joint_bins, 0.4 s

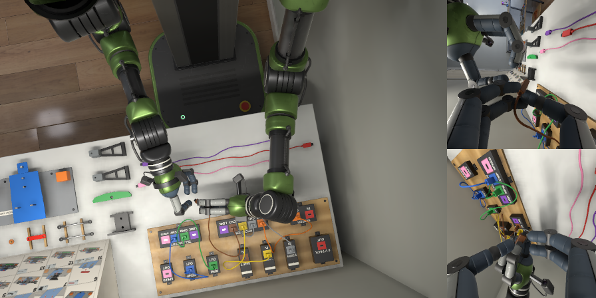R joints -12 -22 132 -8 -38 -145, 484 -108 138, 52 36 -77, -85 25 -46, 20, tips 0 -19 129, 12 17 130, -12 18 131. L joints -14 15 90 36 -99 -76, 508 -92 128, -15 -96 -26, 2 26 -97, 0, tips 0 7 128, 12 -9 131, -12 3 127. Torso joints 635. Base. Camera 461 -22 1401, -7 2 -100, 18 98 0

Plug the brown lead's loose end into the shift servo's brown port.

136 142 120 153 103 115 39 128 128 128 128 128 128 128 128 128 128 128 128 128 128 128 0 128 129 129 128 128 127 128 128 128 128 128 128 128
